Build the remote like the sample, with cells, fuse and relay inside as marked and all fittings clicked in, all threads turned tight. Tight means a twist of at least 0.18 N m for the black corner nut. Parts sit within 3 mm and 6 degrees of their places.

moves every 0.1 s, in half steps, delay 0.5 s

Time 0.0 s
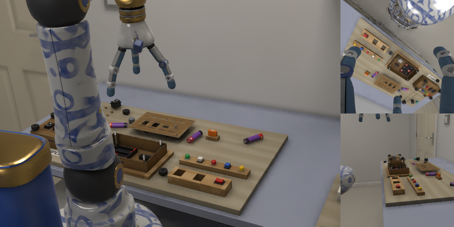C526 R469608517500600500407500537142t500418647i571541647m429541647e448540438

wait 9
Rt500501500i499499500m501499500
Rt500505500i493496501m507496501
Rt500523506i477487506m523487506
Rt500534506i473485505m527485505
Rt500531504i473485503m527485503
Rt500520500i479488499m521488499
Rt500513498i485491497m515491497
Rt500511496i489493496m511493496
Rt500512495i492495496m508495496
Ri495497497m505497497
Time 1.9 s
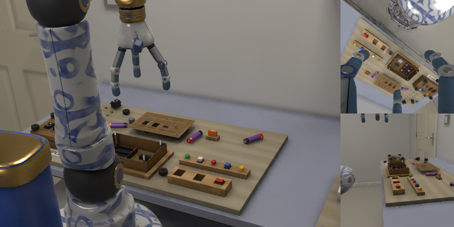C526 R469608517500600500407500537105t500439652i552530651m448530651e448540438

hold
hold
hold
B503503497
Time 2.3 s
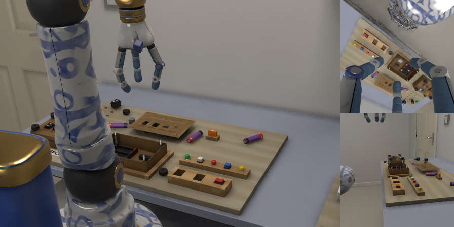C526 R469608517500600500407500537054t500463651i530517649m470517649e448540438

B511511489
B523520480
B532528472
B535531468
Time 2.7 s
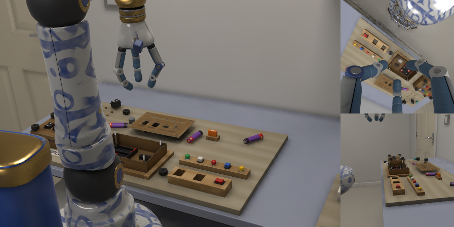C526 R469608517500600500407500537041t500471647i525514646m475514646e448540438

B532529470
B525523477
B514513487
hold
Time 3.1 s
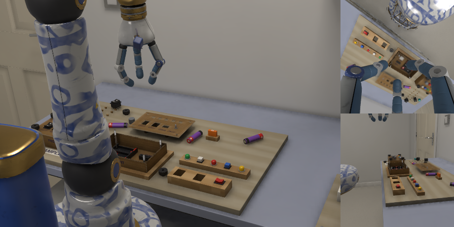C526 R470608524500600500409500541041t500471647i525514646m475514646e446540444

hold
hold
hold
hold
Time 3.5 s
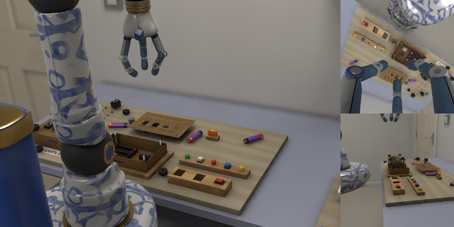C526 R472609538500600500412500548041t500471647i525514646m475514646e442540461

hold
hold
R505500504
R515500517500504500500
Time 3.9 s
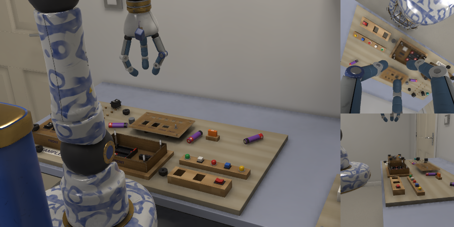C526 R472608538500600500412500548041t500471647i525514646m475514646e441540463

R531502534500508500500
R546504550499512498500
R562510563499516498500
R578520572501518497500
R592530578501522497500
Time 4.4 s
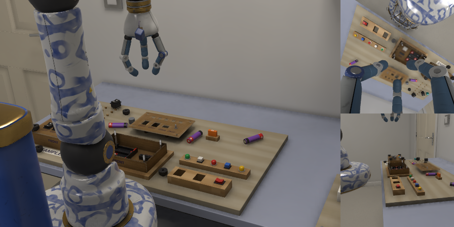C526 R472608538500600500412500548041t500471647i525514646m475514646e442540463

R607540580501524497500e570532597
R616554577502526499500e584544594
R625568568502526499500e588556587
R626578557504526498500e588566579
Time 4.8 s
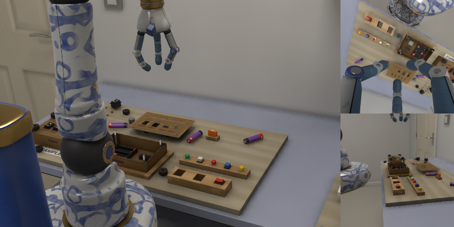C526 R482609548500600499417501556041t500471647i525514646m475514646e447541476

R622586545504526498500e585574564
R615588531504526498500e581576553
R603584521504524498500e572572539
R589576511504520498500e561566527
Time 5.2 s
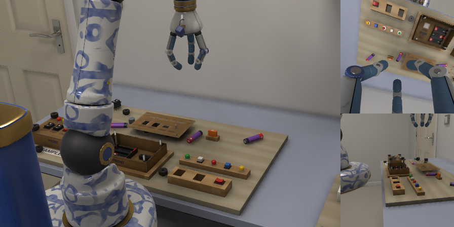C526 R504618566500600498428502570041t500471647i525514646m475514646e462548497

R569566503502516499500e549556517
R551550498502512499500
R530530498501508497500
R512512498
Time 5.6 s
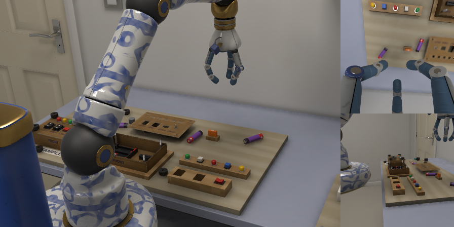C526 R530636576500600499443501582041t500471647i525514646m475514646e481564512

R503502501
hold
hold
R500526500t500502500
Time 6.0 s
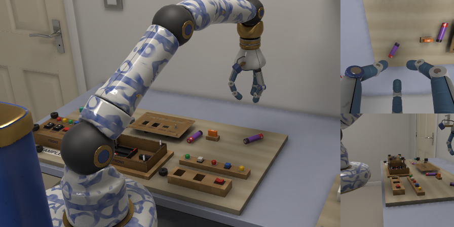C526 R546651577499600499454500589041t500471647i525514646m475514646e493577517

R500556500t500503499i497498499m503498499
R500580500501500502500t500508497i492495497m508495497
R502588499t500502500i498499500m502499500
R502578499502500499500t500498501i501501501m499501501
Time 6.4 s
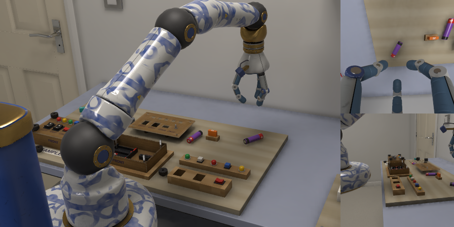C526 R548653577500600500455501589041t500471647i525514646m475514646e494579518

R499558498
R499530498
R500508500
R500500500
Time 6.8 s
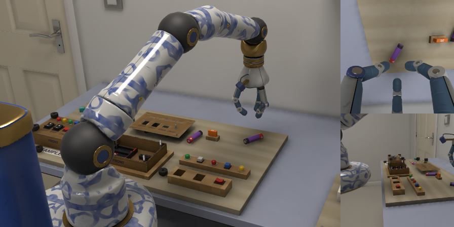C526 R548666577499600500455500589031t500477645i521512645m479512645e495581519

hold
R500502500
R501518502500498500500
R499532503498496501500
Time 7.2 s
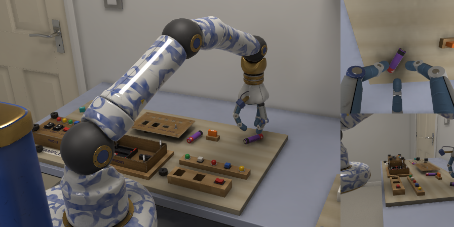C526 R548677577500600500455500589037t500473647i523513646m477513646e497585520

R499534503
R500526500
R499514498
R500504500
hold
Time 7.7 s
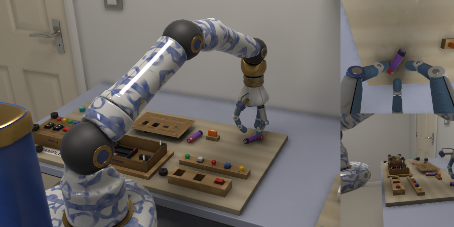C526 R548679577500600500454500589037t500473647i523513646m477513646e497586520

hold
Rt500503500i498499500m502499500
Rt500505500i496498500m504498500
Rt500505500
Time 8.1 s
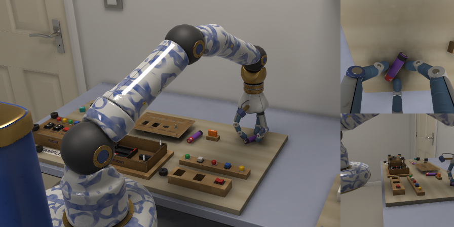C526 R548684577500600500454500589037t500473647i523513646m477513646e498590522

Rt500505500i496498500m504498500
Rt500505500i496498500m504498500
Rt500505500i496498500m504498500
Rt500501500i496497500m504497500
Ri496497500m504497500
Rt500500499i496497500m504497500
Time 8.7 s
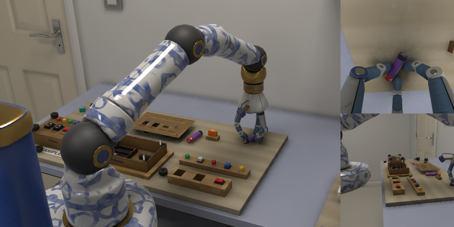C526 R548684578500600500454500589030t500478647i520512646m480512646e498590522

Ri495496499m505496499
Ri495496499m505496499
Ri495496499m505496499
Ri495496500m505496500
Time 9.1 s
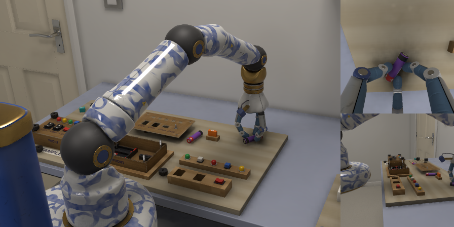C526 R548684577500600500454500589022t500480647i516510647m484510647e498590522

Ri495496499m505496499
Ri494495499m506496499
Ri494495499m506495499
Rt500502499m504496499
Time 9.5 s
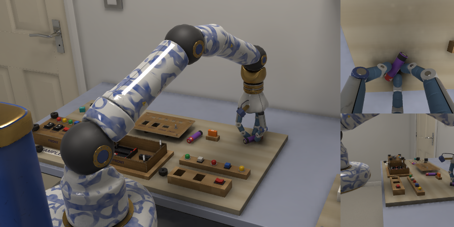C526 R548684578500600500454500589018t500479647i512508647m488508647e498590522

Rt500506498i494495496m505495496
Rt500510496i491493493m509493493
Rt500512495i489492491m511492492
hold
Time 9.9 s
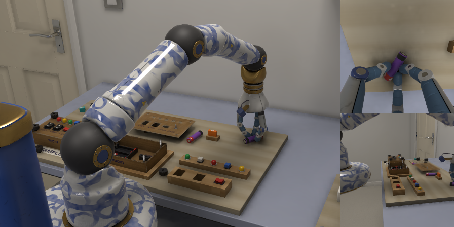C526 R548684578500600500454500589013t500478647i509507648m491507648e498590522

hold
R500498500
R500488500
R500478500
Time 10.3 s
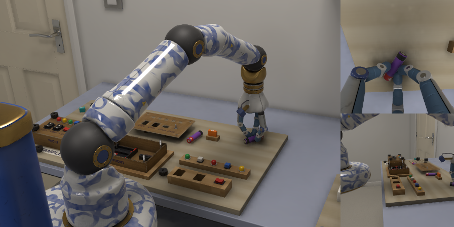C526 R548684578500600500454500589009t500478647i506506647m494505646e498590522

R500484500
R500494500
hold
hold
R493472499500502500500
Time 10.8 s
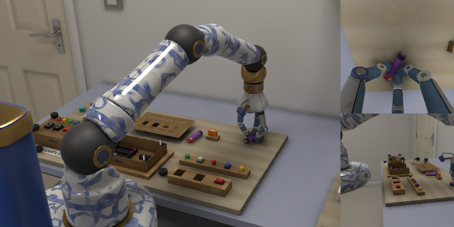C526 R548683577500600500454500589009t500478647i506505646m494505646e498589521

R481448498502506499500
R451446496502514499500
R423460495500522500500
R404476493500528500500
